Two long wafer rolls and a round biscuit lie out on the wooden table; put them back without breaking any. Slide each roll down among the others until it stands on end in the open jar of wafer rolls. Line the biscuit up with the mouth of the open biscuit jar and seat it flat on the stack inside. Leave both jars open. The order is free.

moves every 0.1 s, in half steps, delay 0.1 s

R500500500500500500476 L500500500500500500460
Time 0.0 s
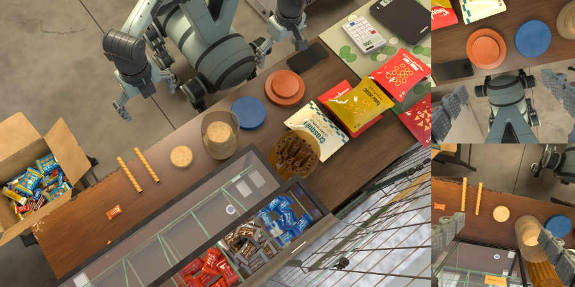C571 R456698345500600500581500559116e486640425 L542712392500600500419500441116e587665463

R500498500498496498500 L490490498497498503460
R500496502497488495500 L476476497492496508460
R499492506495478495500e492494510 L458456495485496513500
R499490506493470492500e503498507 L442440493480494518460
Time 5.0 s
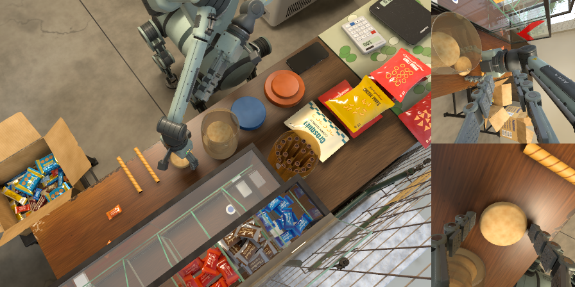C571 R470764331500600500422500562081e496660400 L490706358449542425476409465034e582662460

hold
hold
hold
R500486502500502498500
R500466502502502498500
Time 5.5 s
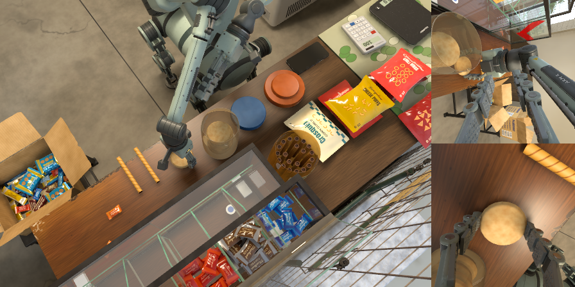C571 R470764331500600500422500562073e495659400 L490706358449542425476409465034e582662460

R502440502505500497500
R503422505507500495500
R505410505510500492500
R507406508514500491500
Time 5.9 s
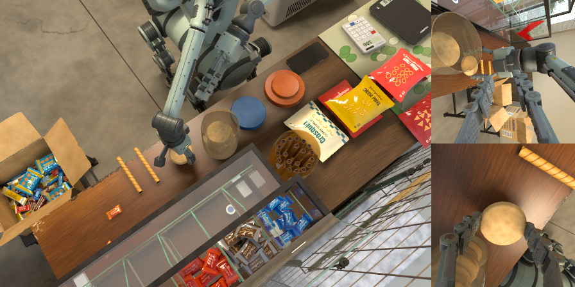C571 R471749332503600504422500563073e493655404 L490706358449542425476409465034e582662460

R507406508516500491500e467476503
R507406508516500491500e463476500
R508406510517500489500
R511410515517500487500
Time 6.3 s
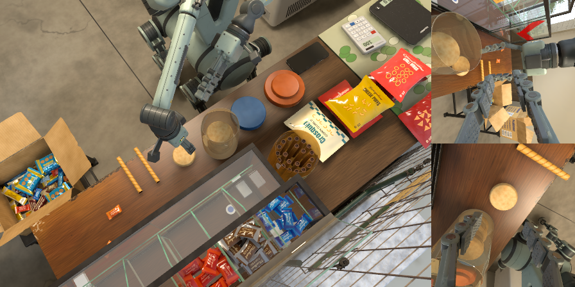C571 R472728333510598515422498563072e486650405 L490706358449542425476409465034e582662460

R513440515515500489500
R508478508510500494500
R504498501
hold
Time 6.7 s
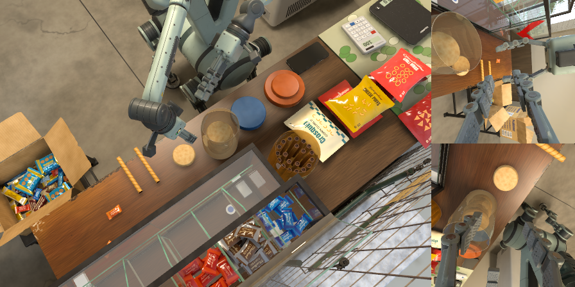C571 R474718336515596523422497563072e483649404 L490706358449542425476409465034e582662460

hold
R498520498495500503520
R497544495490500506500
R496568491486500509500
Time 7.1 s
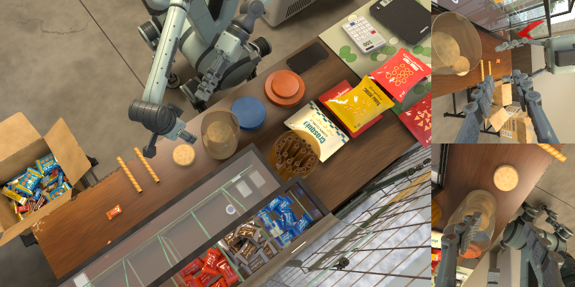C571 R474721335514597521422498563072e485649405 L490706358449542425476409465034e582662460

R494584489481500512500
R492592488479500514500e540516513
R494590490479500514500e537518510
R495572493483498513500e531518507
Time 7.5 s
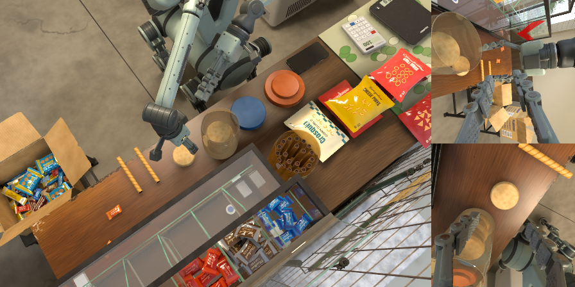C571 R473739333505600507422500563091e494653406 L490706358449542425476409465034e582662460

R495550495488500510500
R497526497
hold
hold
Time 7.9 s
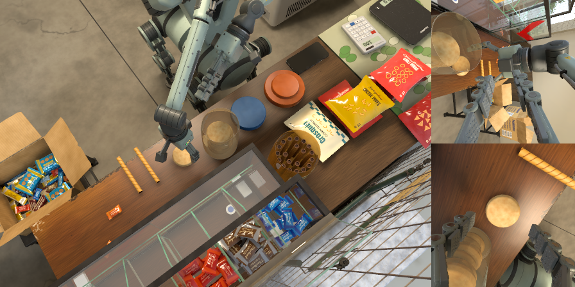C571 R472749332500600500422500563092e497655407 L490706358449542425476409465034e582662460

hold
R502520498
R502542498
R500554500500498500500
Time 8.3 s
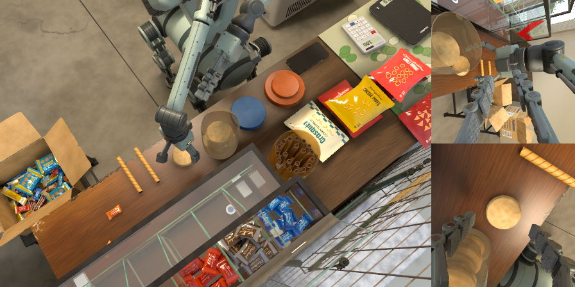C571 R472753332500600500422500563092e497657405 L490706358449542425476409465034e582662460

R500552500
R500544502
R500532500
R500518500
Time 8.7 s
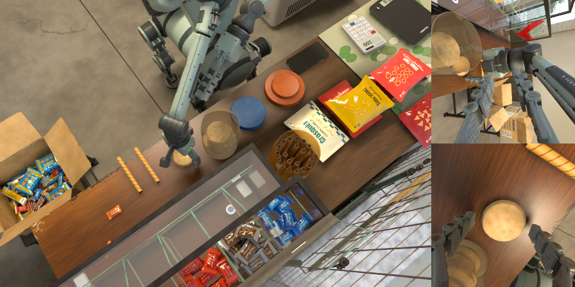C571 R472763332500600500422500562092e498660401 L490706358449542425476409465034e582662460

R500508500
R500504500
hold
hold
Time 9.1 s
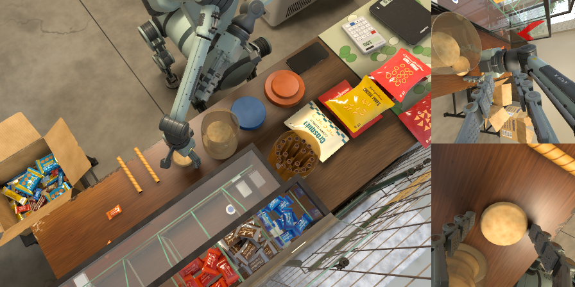C571 R472764332500600500422500562092e498661401 L490706358449542425476409465034e582662460

hold
R500498500500500500480
hold
hold
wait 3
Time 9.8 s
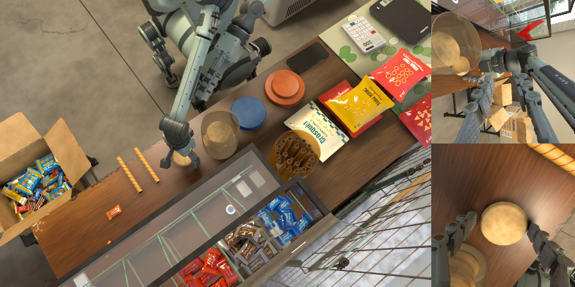C571 R472764332500600500422500562077e498661401 L490706358449542425476409465034e582662460

hold
hold
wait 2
R500484502
R500464502500502500500
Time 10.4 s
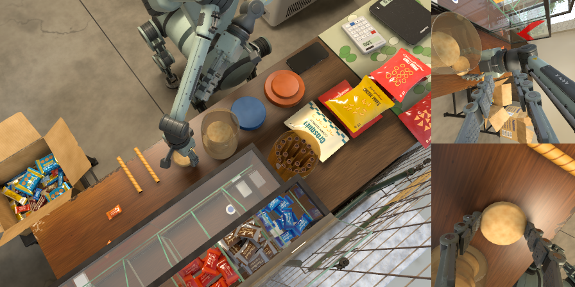C571 R472763332500600500422500562073e498660402 L490706358449543425476409465034e582662460

R502440502502502498500e490476518
R502424502507500495500
R503412503512500492500
R503406505514500491500
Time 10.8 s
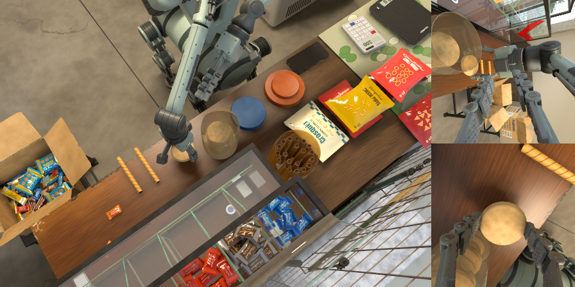C571 R472747333503600505422500563073e495655405 L490706358449542425476409465034e582662460

R503404505514500491500
R503404505516500491500e462478498
R507406508517500489500e456478495
R510410510517500487500
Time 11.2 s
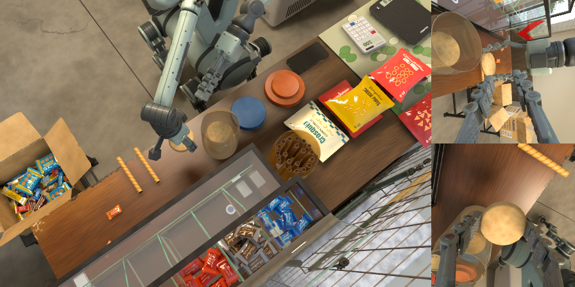C571 R473725334510598516422498563073e487650406 L490706358449542425476409465034e582662460

R518428522522500484500
R526452532526500483500
R526476530522500484500
R522490523517500489500
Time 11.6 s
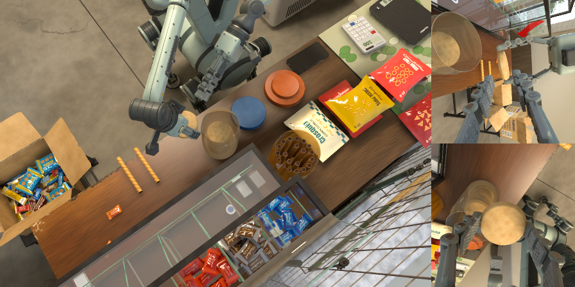C571 R478714340521593531422497562073e482648404 L490706358449542425476409465034e582662460

R512498513510500494500
hold
hold
hold
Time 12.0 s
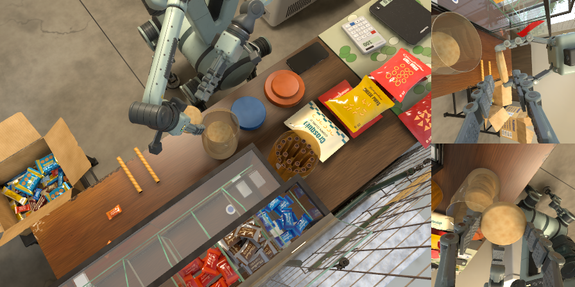C571 R479714341523591535422496562073e481648403 L490706358449542425476409465034e582662460

L492508488
L485516476
L480520469
L482518471
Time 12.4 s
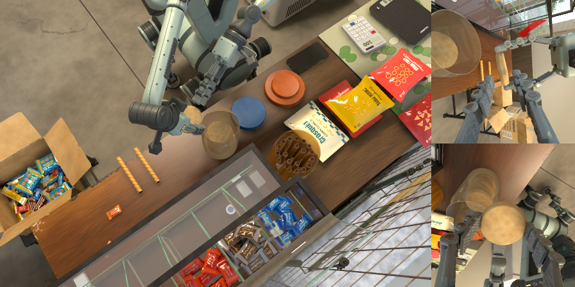C571 R479714341523591535422496562073e481648403 L487709354449543425476410465034e580665456

L485512476
L489510483e487506485
L494506490e492502492
L497502493e495502495
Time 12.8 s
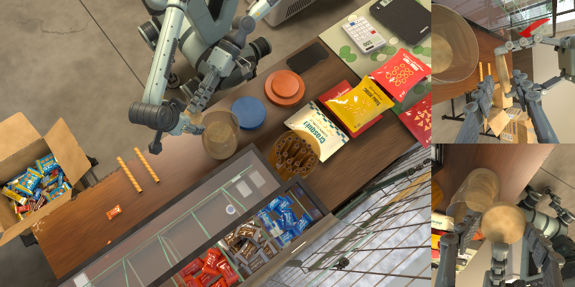C571 R479714341523591535422496562073e481648403 L485711350449543425476410465034e577667452

Le498502498
hold
hold
L500500500500500500479
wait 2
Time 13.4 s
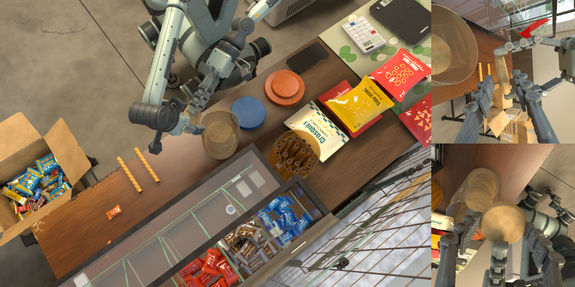C571 R479714341523591535422496562073e481648403 L485711349449542425476409465034e577667452

hold
hold
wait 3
R500500500500500500523
hold
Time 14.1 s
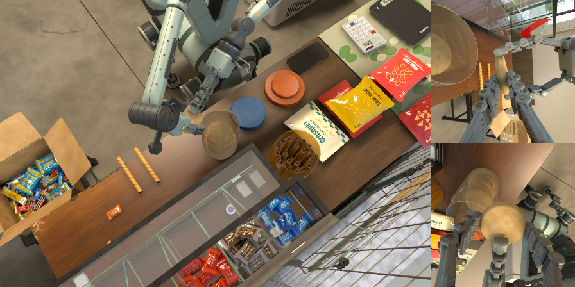C571 R479714341523591535422496562073e481648403 L485711349449543425476409465015e577667452

hold
hold
hold
hold
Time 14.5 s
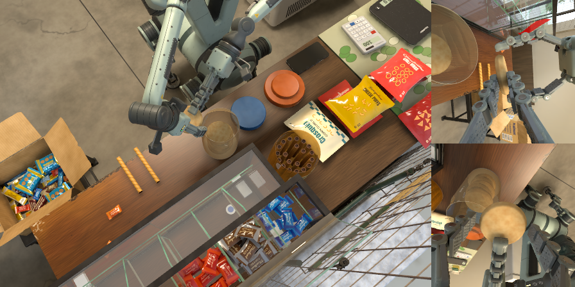C571 R479714341523591535422496562096e481648403 L485711349449543425476409465015e577667452

R497488495
R490470490500502500500
R480472489500510498460
R471494494499522494460e473488500
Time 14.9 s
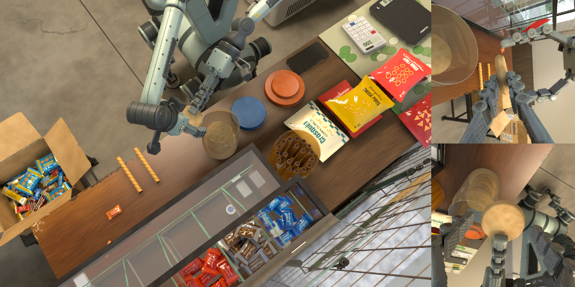C571 R478710340524591534423496563096e479648402 L485711349449543425476409465015e577667452

R467516501500532492460e474486509
R464528504500536492500
R464530504497534493460
R466530507497534493460
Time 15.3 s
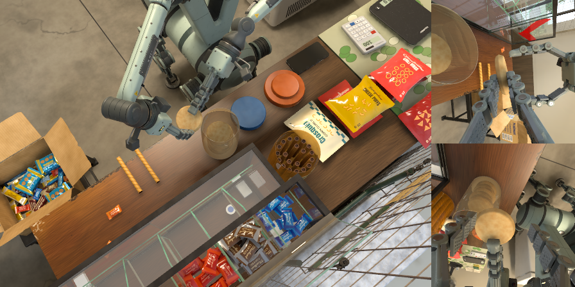C571 R471713340537589527440501580076e474645404 L485712349449543425476410465015e577667452

R466530507499534494461
R464532506499534494500
R464534506499534494500
R466530507499536494500e482490506
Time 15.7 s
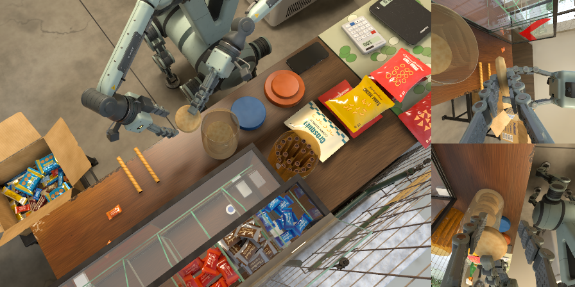C571 R463720341548587514463505593047e471643405 L485711349449543425476410465015e576667452

R466530505499536494500 L506500501502498498500
R466530505499534494500 L514498501509496496500e480468516
R464530504499534494500 L529494496516492491500e477462520
R464530506499534494500 L540490494521490488500e494484511
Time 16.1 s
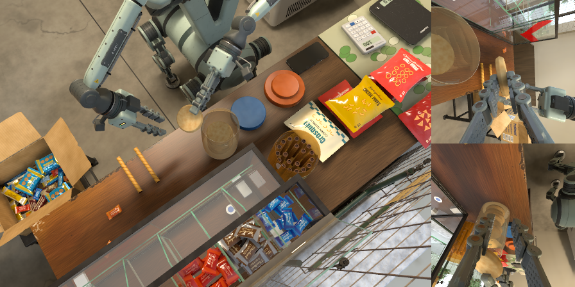C571 R455727343555584500490507599030e467642406 L487711349452547426475412460015e574662454

R464530506499534494500 L546490498526490485500e506504499
R464530504499534494500 L549492499528490484500
R464530504500534492500 L548496498528488484500
R464532506500534492500 L546506496528488486500
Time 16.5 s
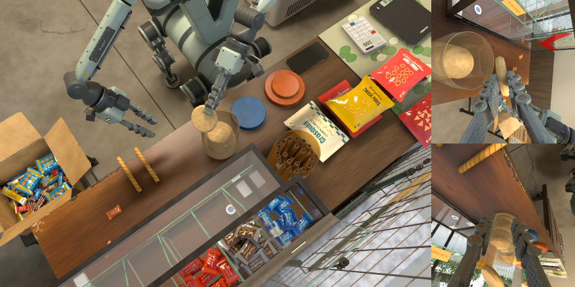C571 R447734344557580484517507598030e463641405 L498709348464566434469425442015e574663453

R464532506499534494500 L532522495521492488500
R466530505499536494500 L516542491511496494500
R464530504499536494500e475498501 L502554490505498497500
R464530506499534494500e481502494 L496556489500498498500
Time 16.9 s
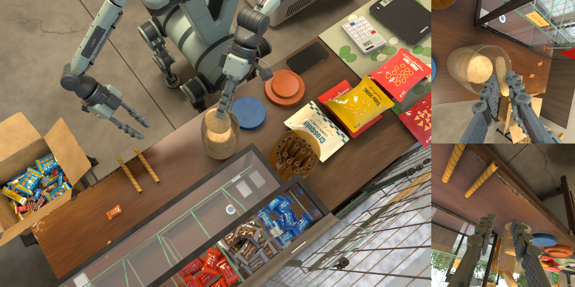C571 R439741345556577468543506590030e458641405 L503715347472576442468435431015e572666449

R464530506499534494500e496512479 L496544491
R464530506499534494500e500516473 L497532493
R464530506499534494500 L497520495
R464532506499534494500 L498512498
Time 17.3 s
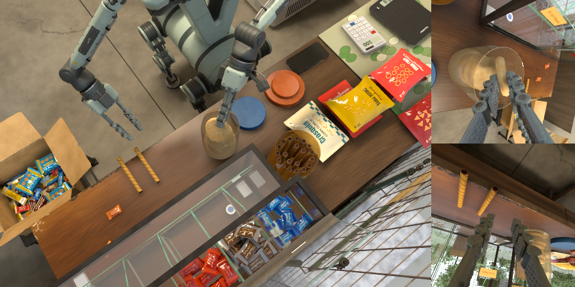C571 R431747346550573454565503576030e456644400 L502724345473576441468436431015e571668447

R469526503499532494500
R475520503499524496500
R485512503498514498500 L500502500500500500507
R494506501500506498500
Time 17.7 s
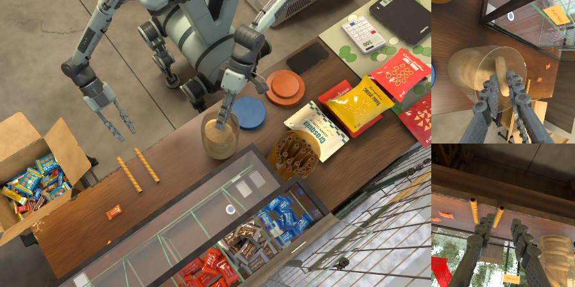C571 R425752347542571443580501560030e451644399 L502725345473576441468435431015e571668447

hold
R500500500
hold
hold
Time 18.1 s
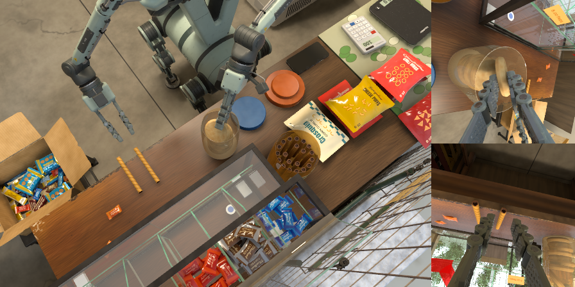C571 R424753347542571443581500559030e451645398 L502725345473576441468435431022e571668447

L502496502
L504488509
L505482513
L505480513
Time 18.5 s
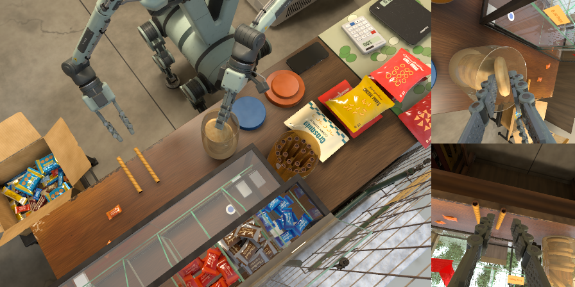C571 R424753347542571443581500559030e451645398 L503724346473576441468435431022e573667449

L507480514e505486515
L509476516e506484518
L511462523e512482521
L516440532e519476533
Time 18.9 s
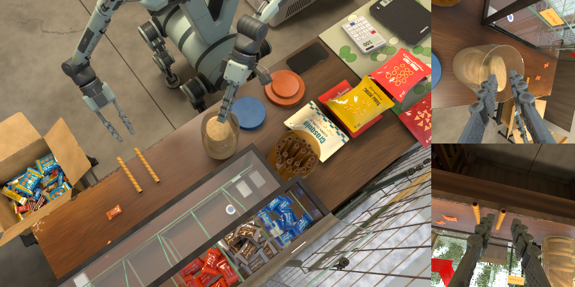C571 R424753347542571443581500559030e451645399 L505719350473576441468435431022e575664453

L531436544500500500518e531476544
L554454555e551484556
L573474561e564494565
L582492563e569504568
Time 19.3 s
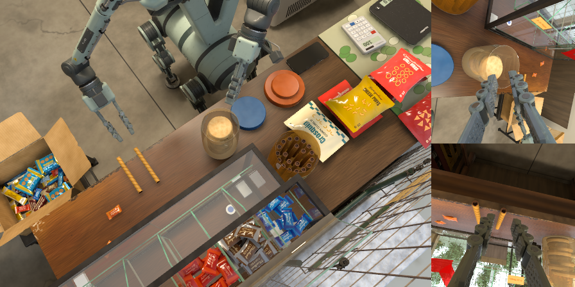C571 R424753347542571443581500559030e451645398 L513707360473576441468435431022e585660465

L585500562e571512571
L585502562e566518572
L587502562e562522573
L587502562e558526574
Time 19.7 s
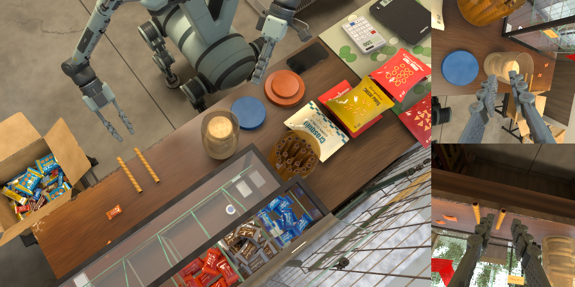C571 R424753347542571443580500559030e451645398 L532706374473576441468435431029e600663482

L576504554e547526566
L558504541e534524550
L537504527e518516531
Le506506511
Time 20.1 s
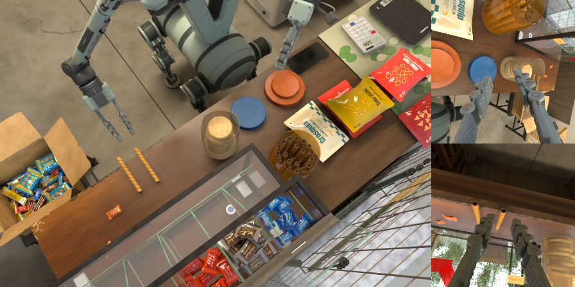C571 R424753347542571443581500559030e451645398 L547706385473576441468435431040e608668494

hold
L500500498
hold
R506508493500500500488
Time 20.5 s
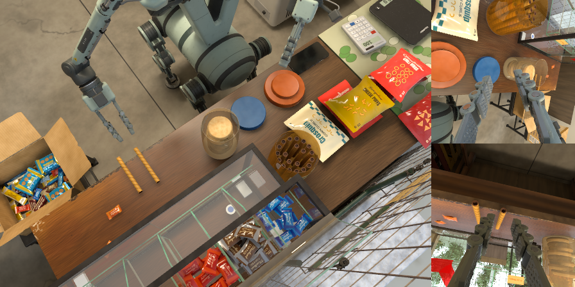C571 R424753347542571443581500559030e451645399 L548707386473576441468435431040e608668494

R514522483
R520534474
R521538468
R519534471
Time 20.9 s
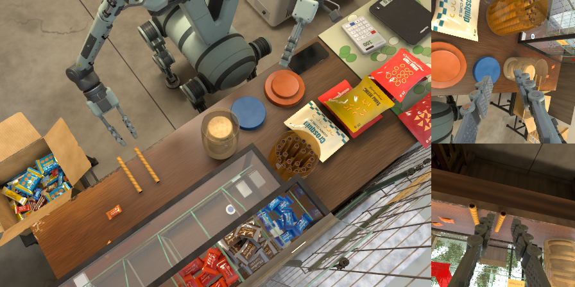C571 R428758343542571443580500559030e451648394 L548707386473576441468435431040e608668494

R517526479
R511518486
R506510491500502500500
hold
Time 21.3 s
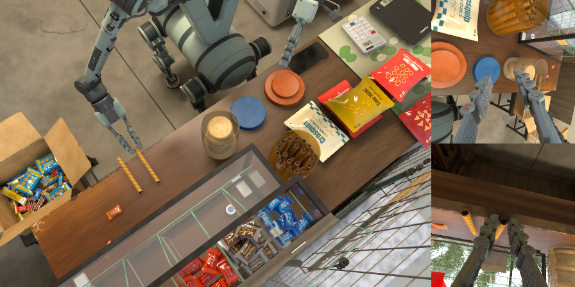C571 R431764338542571443581500559018e451651391 L548707386473576441468435431040e608668494

hold
hold
R500500500500500500495
hold
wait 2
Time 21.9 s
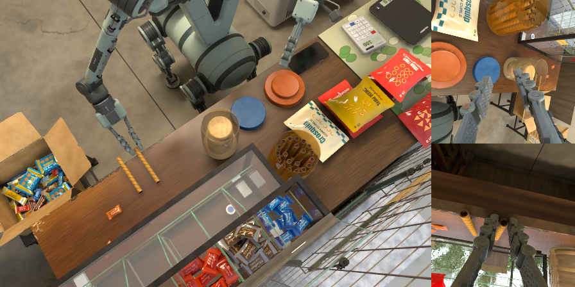C571 R431764338542571443581500559018e451651391 L548707386473576441468435431040e608668494

hold
hold
hold
hold
R500480500500500502500
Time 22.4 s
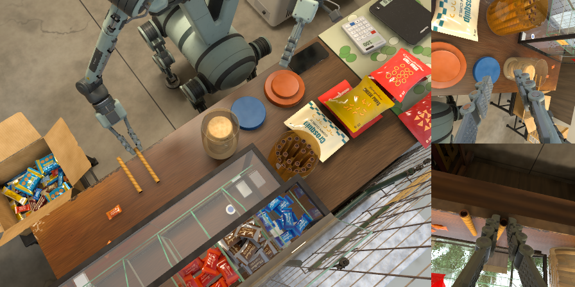C571 R431764338542571443581500559014e451651391 L548707386473576441468435431040e608668494

R502458502498496502500
R503444507493488505500e515472536
R504446509490480508500e513474536
R505466507494486507500e509484523
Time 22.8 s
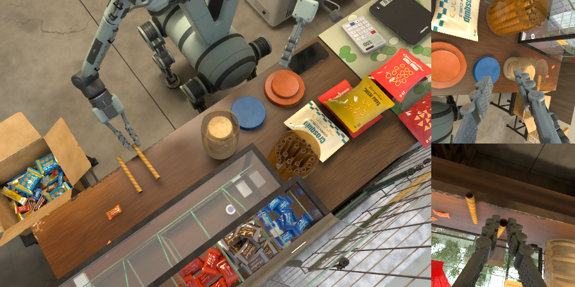C571 R431753340543570443576506565014e455645398 L548707386473576441468435431040e608669494

R502490500
hold
hold
hold
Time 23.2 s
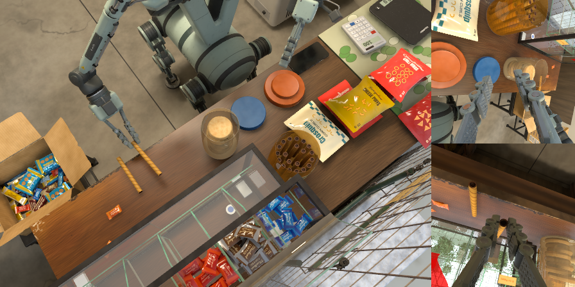C571 R432752340544570444574507567014e455645399 L548707385473576441468435431040e608668494

R503480507493486505500
R506460511485472511500
R507450514482468515500e513486523
R507452514484468515500e532498511
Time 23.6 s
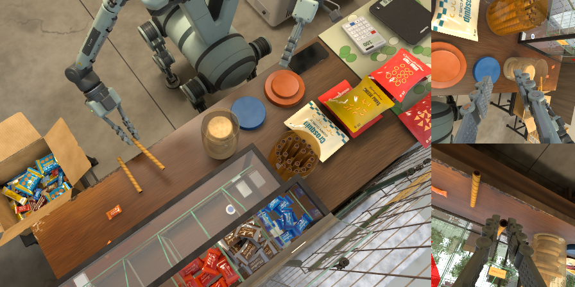C571 R433745342548569445562518577014e457642402 L548707386473576441468435431040e608668494

R507454514485468513500e530498511
R507454514485468513500e514490519
R507452514485468513500e514490521
R507454514485470513500e527500508
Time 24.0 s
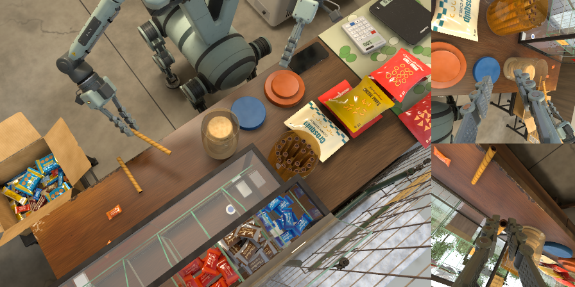C571 R434734345553568450539533586014e462641406 L548707386473576441468435431040e608668494

R510456512485470513500e527500508
R512458511485470513500e514492519
R514458509483470513500
R517458508483468513500e517496516
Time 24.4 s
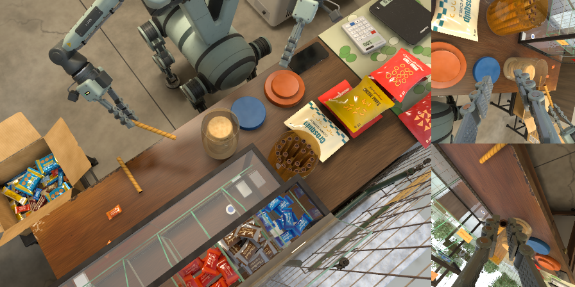C571 R437725348557568454515547587014e466640410 L548707386473576441468435431040e608669494

R519460508483468513500e528504504
R521464507483470511500e523500509
R525466506483470511500e512492521
R528466504481470510500
